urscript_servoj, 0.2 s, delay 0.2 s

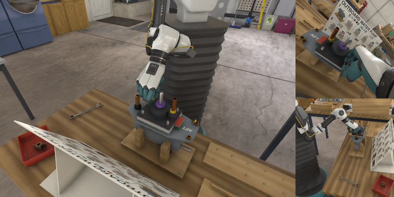R joints 7 8 109 -16 -88 39, 444 -336 194, 0 0 -100, 75 -66 0, 3, tips 17 34 107, 18 59 109, 7 44 74, -10 40 66, -21 39 59. Torso joints 450. Base. Camera 891 -458 562, -77 18 -61, 21 98 1
servoj([0.1209, 0.1445, 1.9090, -0.2767, -1.5322, 0.6742])
rq_move(247)
set_thumb([0.017, 0.034, 0.107])
set_index([0.018, 0.059, 0.109])
set_middle([0.007, 0.044, 0.074])
set_ring([-0.010, 0.040, 0.066])
set_little([-0.021, 0.039, 0.059])
set_torso([0.450])
set_base([0.000, 0.000, 0.0000])

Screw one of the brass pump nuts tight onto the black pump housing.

servoj([0.2188, 0.0312, 1.7606, -0.5594, -1.6688, 1.0111])
rq_move(255)
set_thumb([0.018, 0.041, 0.103])
set_index([0.020, 0.049, 0.103])
set_middle([0.007, 0.044, 0.071])
set_ring([-0.010, 0.040, 0.063])
set_little([-0.020, 0.039, 0.056])
set_base([0.000, 0.000, -0.0001])
